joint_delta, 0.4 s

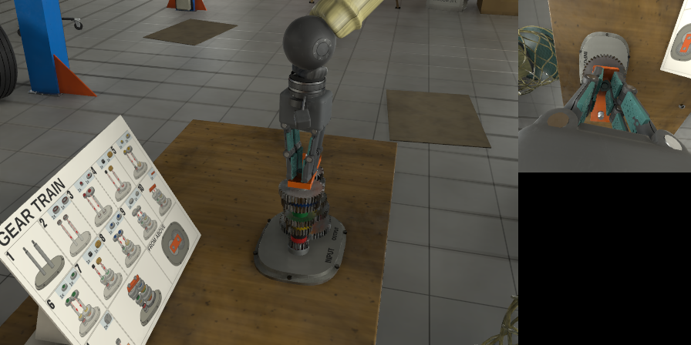R joints 153 -6 27 103 -9 -51 142, 671 56 203, 1 0 -100, 94 -33 0, 16. Torso joints 512. Base. Camera 655 968 688, 9 -87 -48, -99 -11 1

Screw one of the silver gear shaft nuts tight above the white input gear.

R501496500499505500508533 B500500500
